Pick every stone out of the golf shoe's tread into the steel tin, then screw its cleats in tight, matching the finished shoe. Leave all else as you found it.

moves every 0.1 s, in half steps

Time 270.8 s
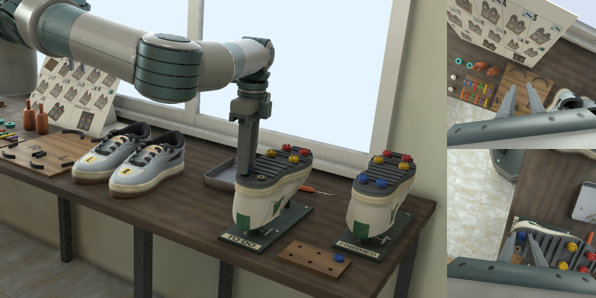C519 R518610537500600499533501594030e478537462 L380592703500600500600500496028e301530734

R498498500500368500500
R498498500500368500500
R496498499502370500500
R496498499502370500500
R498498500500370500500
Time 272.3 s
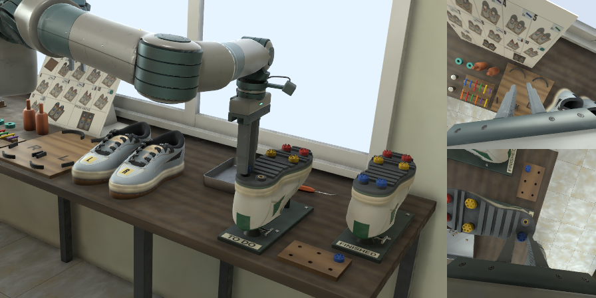C519 R518610537500600499454499411030e478537462 L380592703500600500600500496028e301530734

R498498500500370500500
R497498497500370500500
R496498499500370500500
R498498500500370500500e505494503
R498498500500376500500
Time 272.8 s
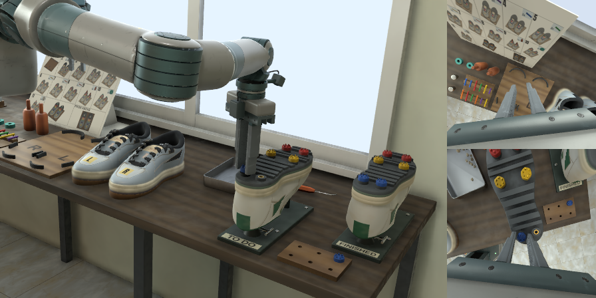C519 R518610537500600500561500421030e478537462 L380592703500600500600500496028e301530734

R500496500500414500500
hold
hold
hold
R496498499500500500500
R496498499500508500470
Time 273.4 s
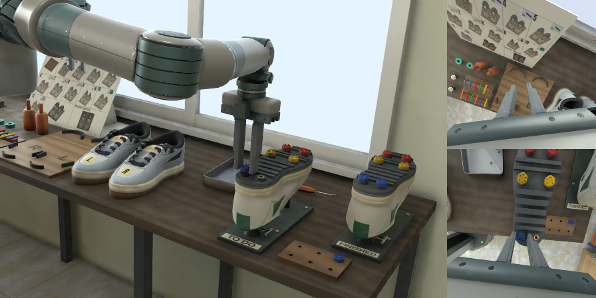C519 R518610537500600500580500440030e478536462 L380592703500600500600500496028e301531734

R498498500500546500500
R498498500500590500500
R498498500500618500500
R498498500500628498500
R498498500500630498500
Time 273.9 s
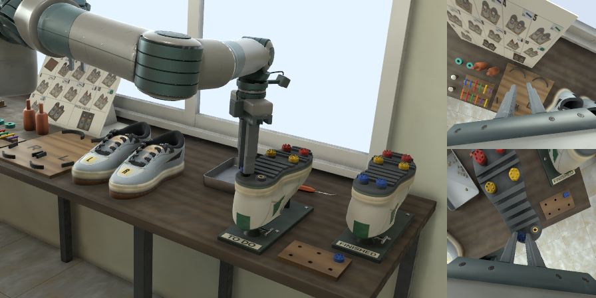C519 R518610537500600500528500404022e478536462 L380592703500600500600500496028e301531734

R498498500500632500500
R498498500500632500500
R498498500500630500500
R498498500500630500500
R498498500500630500500
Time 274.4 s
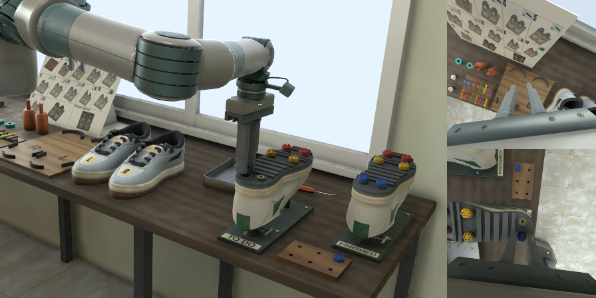C519 R518610537500600500432500427022e478536462 L380592703500600500600500496028e301531734

R498498500500632500500
R498498500500632500500
R498498500500632500500
R498498500500630500500
R498498500500630500500
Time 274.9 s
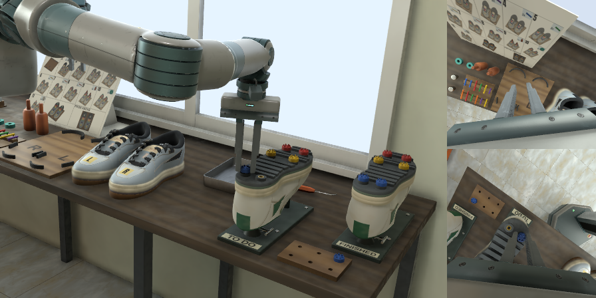C519 R518610537500600500402500522022e478536462 L380592703500600500600500496028e301531734

R498498500498630500500
R498498500498632500500
R498498500500632500500
R498498500500632498500
R498498500500630498500
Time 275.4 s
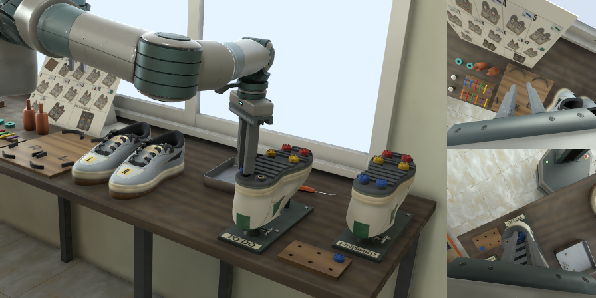C519 R518610537500600500469500595022e478537462 L380592703500600500600500496028e301531734

R498498500499630498500
R498498500498630500500
R498498500500632500500
R498498500500632500500
R498498500500632500500
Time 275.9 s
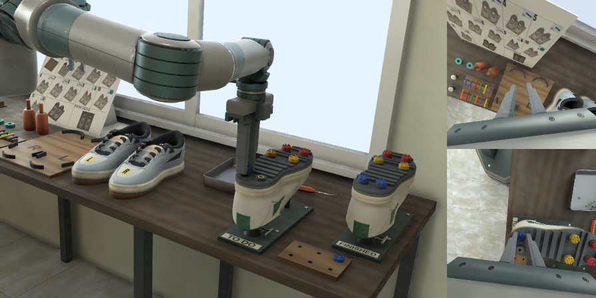C519 R518610537500600500558500582022e478537462 L380592703500600500600500496028e301531734

R498498500500630500500
R498498500500630500500
R498498500500622500500
R498498500500586500500
hold
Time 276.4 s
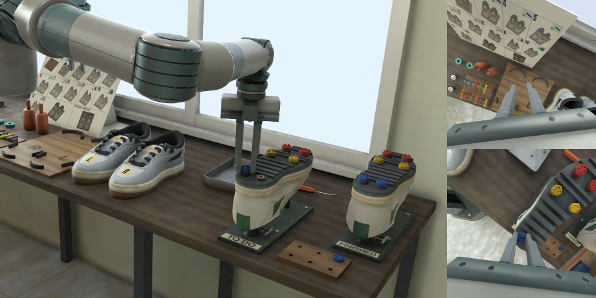C519 R518610537500600500600500491022e478537462 L380592703500600500600500496028e301531734

hold
hold
hold
R498498500500454500510
R498498500500408500508
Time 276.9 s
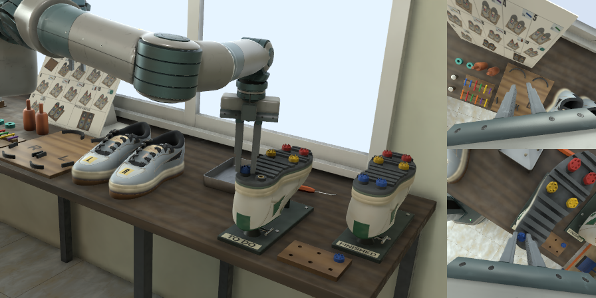C519 R518610537500600500599500487023e478537462 L380592703500600500600500496028e301531734

R498498500500378500500
R498498500500372500500
R496498499500370500500
R496498499500370500500
R498498500500368500500
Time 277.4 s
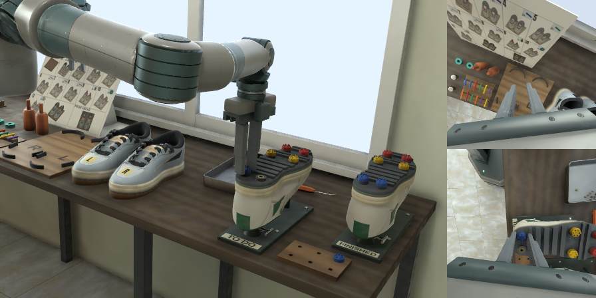C519 R518610537500600500560500580030e478537462 L380592703500600500600500496028e301531734

R498498500500368500500
R498498500500368500500
R498498500500370500500
R498498500500370500500
R498498500500370500500
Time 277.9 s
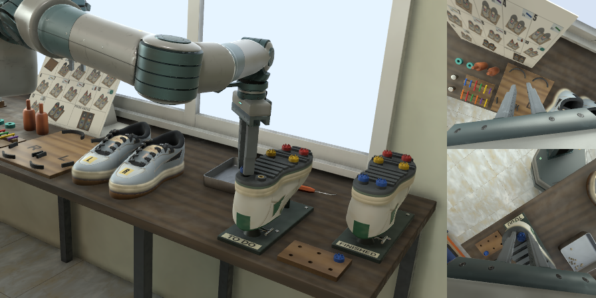C519 R518610537500600499462501593030e478538463 L380592703500600500600500496028e301531734

R498498500502370500500e500492498
R498498500502370500500
R499496498500370500500
R496498499500368500500
R498498500500368500500
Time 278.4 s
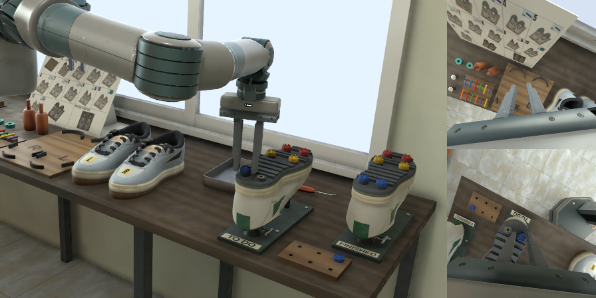C519 R518610537500600499401500515030e478537462 L380592703500600500600500496028e301530734

R498498500500368500500
R498498500500370500500
R498498500500370500500
R498498500500370500500
R499498498500370500500
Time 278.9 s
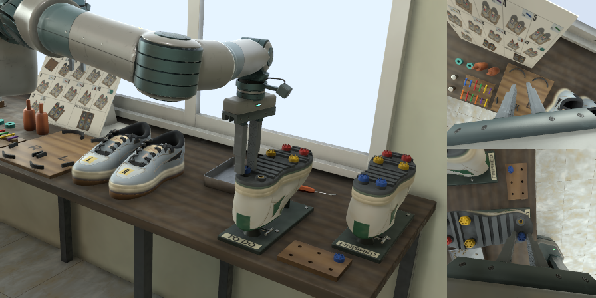C519 R518610537500600500437500423030e478537462 L380592703500600500600500496028e301530734

R499498498500370502500
R498498500500368502500
R496498499500368500500
R498498500500368500500
R498498500500370500500
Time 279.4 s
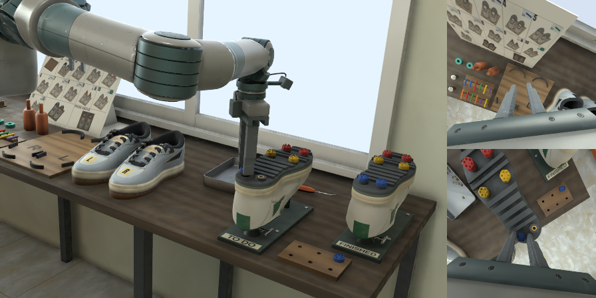C519 R518610537500600500534500406030e478537462 L380592703500600500600500496028e301530734

R498498500500378500500
R498498500500416500500
R498498500500458500500
hold
hold
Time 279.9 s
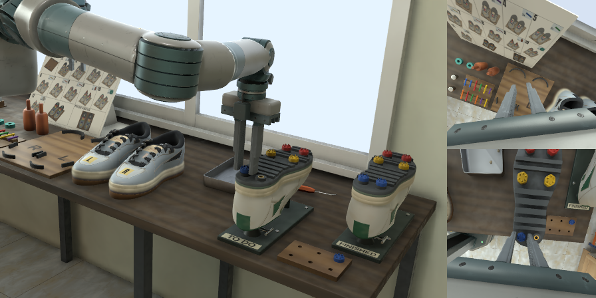C519 R518610537500600500580500441030e478537462 L380592703500600500600500496028e301530734

hold
R496498499500546498470
R496498499500592498500
R498498500500624500500
R498498500500630500500
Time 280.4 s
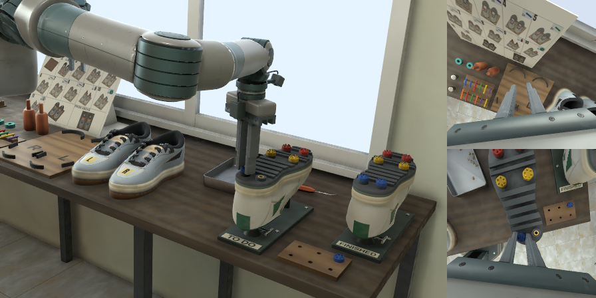C519 R518610537500600500546500411023e478537462 L380592703500600500600500496028e301530734

R498498500500630500500
R498498500500630500500
R498498500500632500500
R498498500500632500500
R498498500500630500500
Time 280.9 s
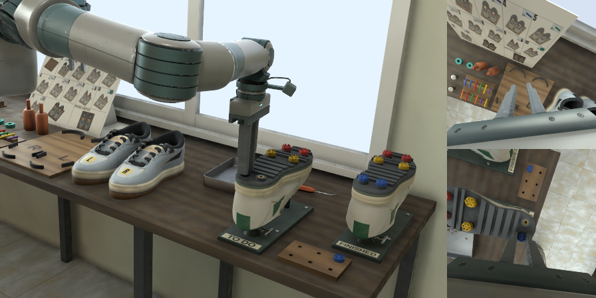C519 R518610537500600500447500415023e478537462 L380592703500600500600500496028e301530734

R498498500500630500500
R498498500500630500500
R498498500500632500500
R498498500500632500500
R498498500500632500500
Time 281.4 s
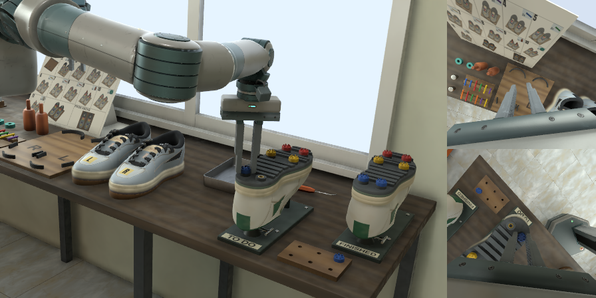C519 R518610537500600500400500502023e478537462 L380592703500600500600500496028e301530734

R498498500500630500500
R498498500500630500500
R498498500500630500500e503500503
R498498500500632500500
R498498500500632500500
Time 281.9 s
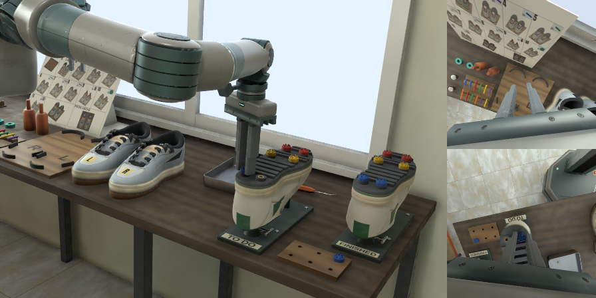C519 R518611537500600500450500587023e478537462 L380592703500600500600500496028e301531734

R498498500500632500500
R498498500500630500500
R498498500500630500500
R498498500500632500500
R498498500500496500500
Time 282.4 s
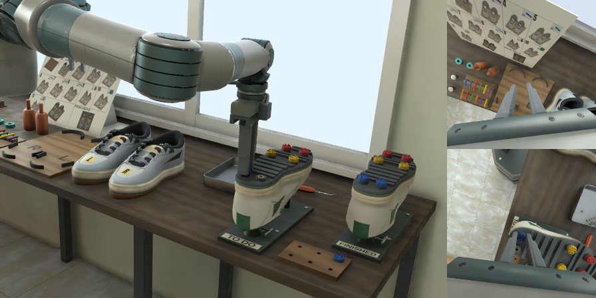C519 R518610537500600500548500588023e478537462 L380592703500600500600500496028e301531734

hold
hold
hold
hold
R496498499500528500500
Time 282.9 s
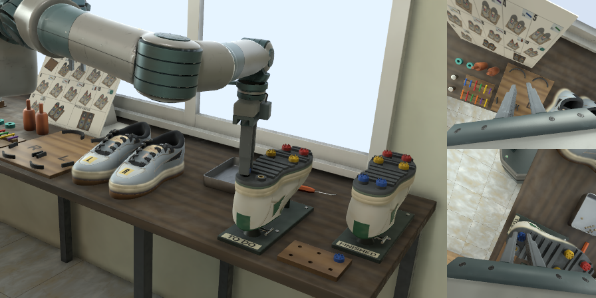C519 R518610537500600500528500596023e478537462 L380592703500600500600500496028e301531734

R496498501500556500500
R496498501500578500500
R496498501500582500500
R496498501500584500500
R498498500500580500500
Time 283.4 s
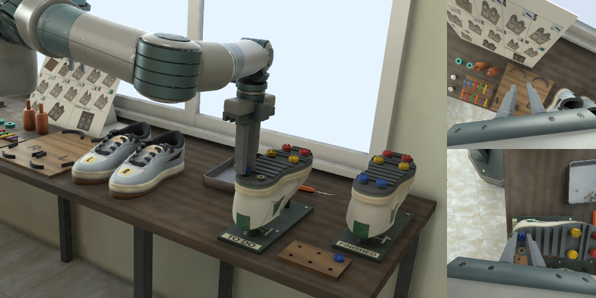C519 R518610537500600500572500569023e478537462 L380592703500600500600500496028e301531734

R498500500500558500500
hold
hold
R499500498
hold
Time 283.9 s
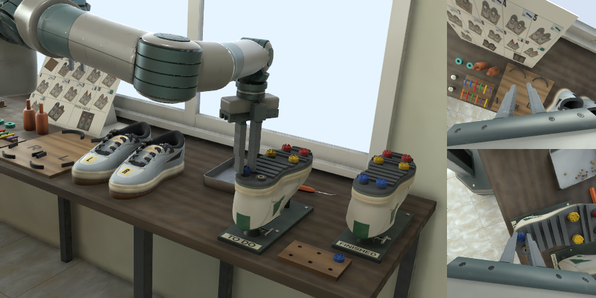C519 R518610537500600500587500550023e478537462 L380592703500600500600500496028e301531734

R499500498500502500510
R499500498500502500508
R498496500
R498484500
R502472499500496500500
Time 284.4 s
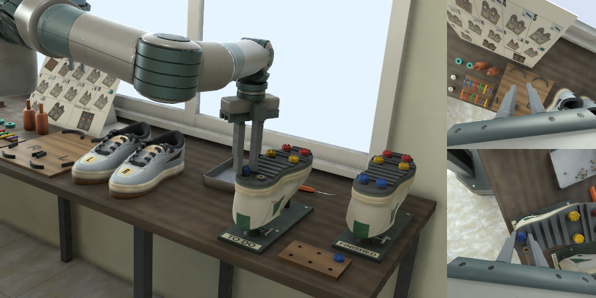C519 R518610537500600500587500549031e478537462 L380592703500600500600500496028e301531734

R521460489500478500500
R545456474500456500500
R573468462500434500500
R589482454500418500500
R596498451500408500500
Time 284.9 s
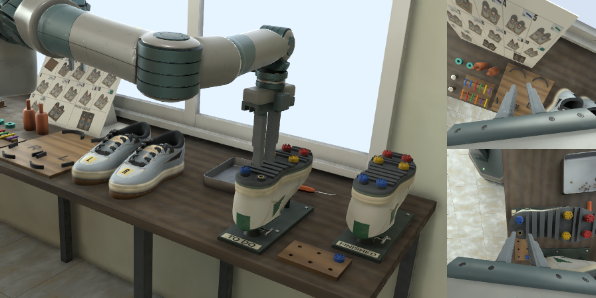C519 R530603531499600500564500577031e479537463 L380592703500600500600500496028e301531734

R596504451500404498500
R592508452499404498500
R587514453499404498500
R585520457499402498500
R580530458499400498500
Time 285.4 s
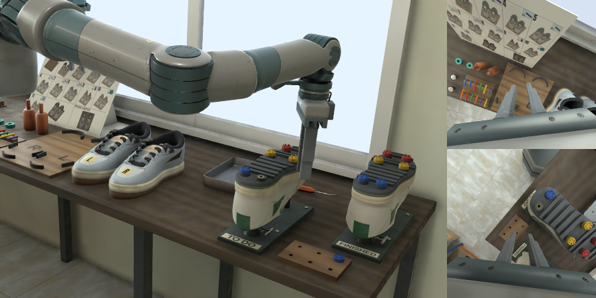C519 R551605520499600500493500600031e484544470 L380592703500600500600500496028e301531734

R577540461501398496500
R568550465501398496500
R561560467499398496500
R552572471499396498500
R544584478499394498500
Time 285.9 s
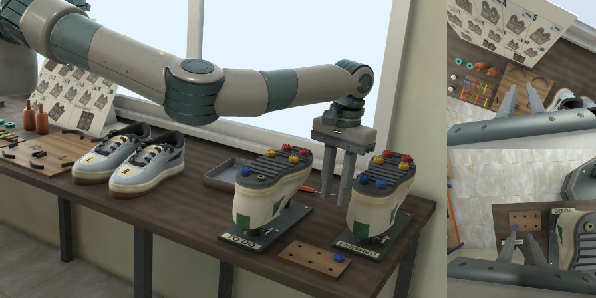C519 R567617513499600501423499564031e489551479 L380592703500600500600500496028e301531734

R533594483499396498500
R524598487499404498500
R512586493499424498500
R503562497499446498500
R499534498499470498500
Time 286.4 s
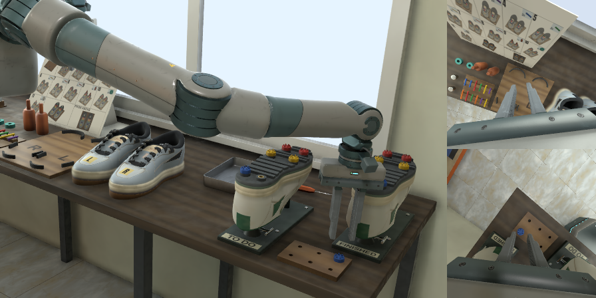C519 R572636510499600500400499505031e491558487 L380592703500600500600500496028e301531734

hold
R498502500
hold
hold
R500506502
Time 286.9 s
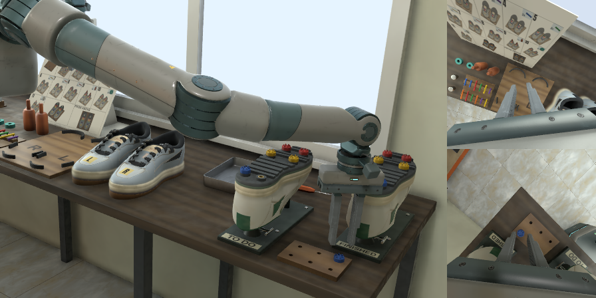C519 R572639510500600499400500496031e491559487 L380592703500600500600500496028e301531734

R499518504
R499536506502500499500
R499550506
R499548504
R500536502
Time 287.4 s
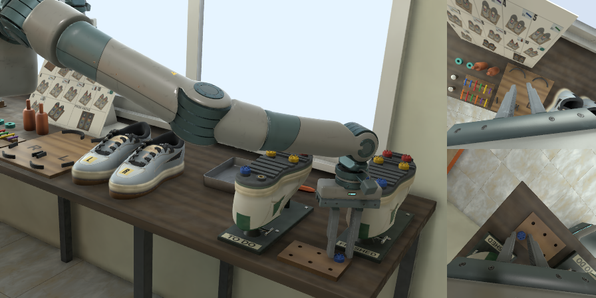C519 R573649511500600501400500496031e491563490 L380592703500600500600500496028e301531734

R500516500
hold
hold
hold
R496498499500500500469
hold
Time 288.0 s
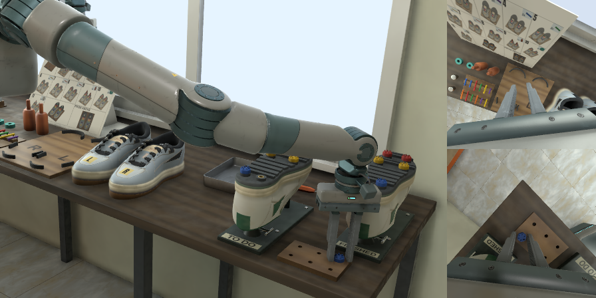C519 R573650511500600500400500496029e492564491 L380592703500600500600500496028e301531734

hold
hold
R498488500
R498476500
R498450501500492500500
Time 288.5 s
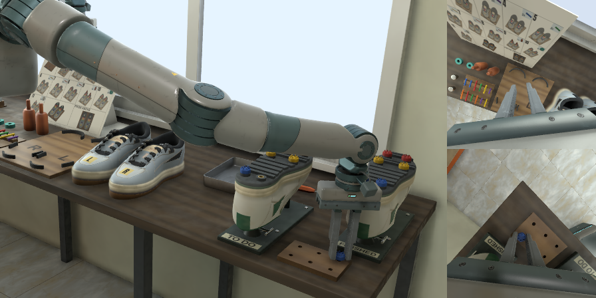C519 R573649511500600500400500496023e491564490 L380592703500600500600500496028e301531734

R498422501498478500500
R498394500500460500500
R496380499500446502500
R494372501500436502500
R491370504500430502500
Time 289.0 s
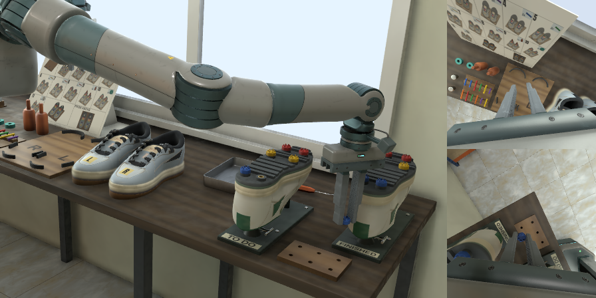C519 R572624511500600500408500460023e492554485 L380592703500600500600500496028e301531734

R482372508500422500500
R466376512500412500500
R445390522500402502500
R427406532501392502500
R408426542501390502500
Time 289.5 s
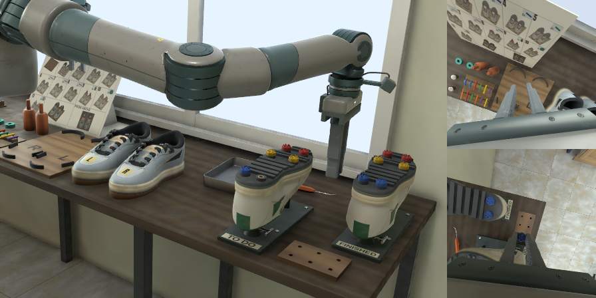C519 R562599516501600499460500408023e489543476 L380592703500600500600500496028e301531734

R394448546501390502500
R385470550500394502500
R381486551500398502500
R381498551501402504500
R387506549501408504500
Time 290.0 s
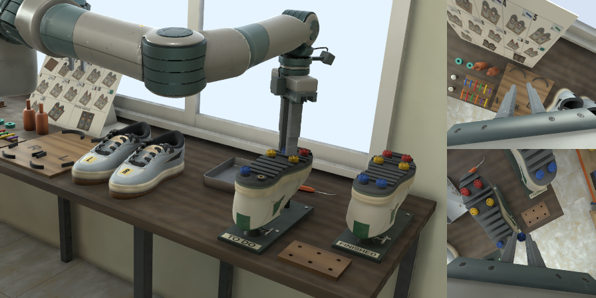C519 R537594527501600499540499408023e481535465 L380592703500600500600500496028e301531734

R408514540501422504500
R438522526501442502500
R466522514501464502500
hold
hold
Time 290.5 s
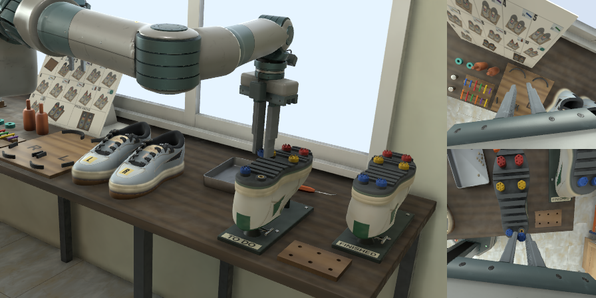C519 R527598532500600500569500428023e478533462 L380592703500600500600500496028e301531734

hold
hold
R498512500500498500500
R498528500
R499548498500496500500
R499558498500494498500
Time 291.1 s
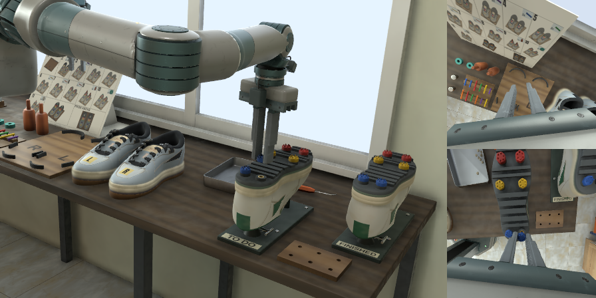C519 R527602531499600499570500429023e478534462 L380592703500600500600500496028e301531734

R499550498
R496534499502506499500
R498514500502546500500
R498504500500588500500
R498502501500618500500
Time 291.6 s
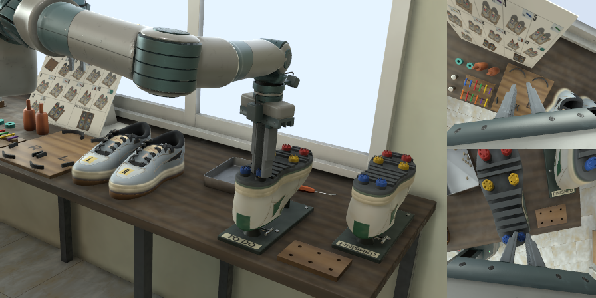C519 R527609531500600500552500415022e478535462 L380592703500600500600500496028e301531734

R498502501500628500500
R498502501500632500500
R498502501500632500500
R498502501500632500500
R498502501500632500500
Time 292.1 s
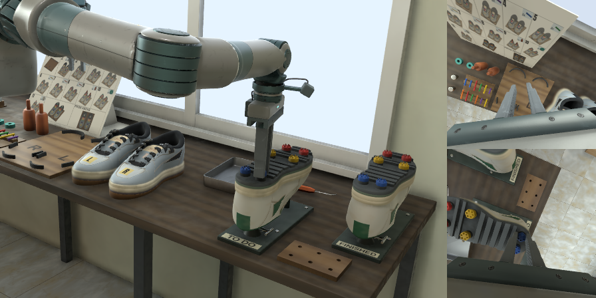C519 R527610531500600500455500411022e478535462 L380592703500600500600500496028e301531734

R498502501500632500500
R498502501502632500500
R498502501502632500500
R498502501502632500500
R498502501500632500500
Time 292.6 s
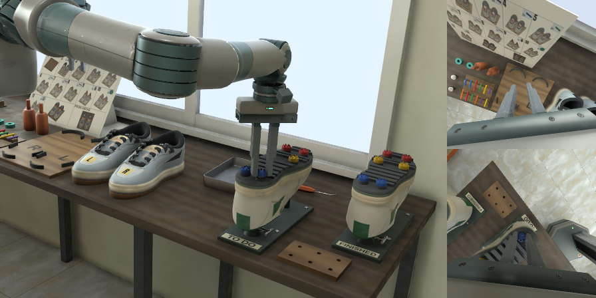C519 R527610531500600500400500493022e478535462 L380592703500600500600500496028e301531734

R498502501500632500500
R498502501500632500500
R498502501502632500500
R498502501502632500500
R498502501500632500500
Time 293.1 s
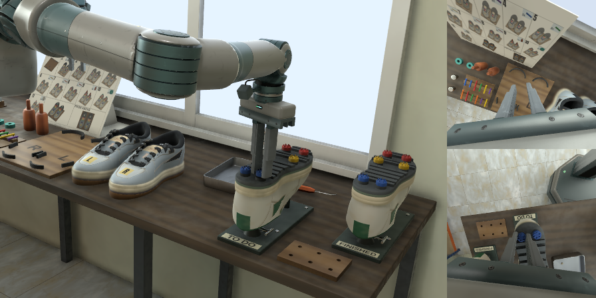C519 R527610531500600500443500582022e478536462 L380592703500600500600500496028e301531734

R498502501500632500500
R498502501500632500500
R498502501500632500500
R498502501500630500500e504496501
R498502500500630500500
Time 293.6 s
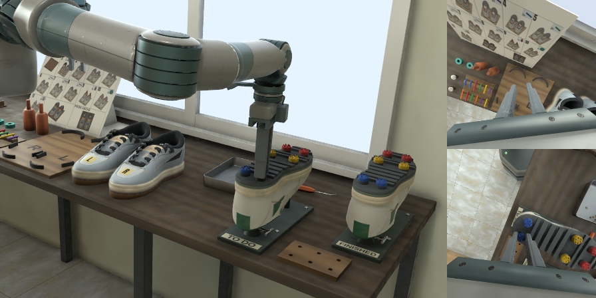C519 R527610531500600500541500591022e478536462 L380592703500600500600500496028e301531734

R498502500500632500500
R498502501500632500500
R498502501500632500500
R498502501500632500500
R498502501500624500500
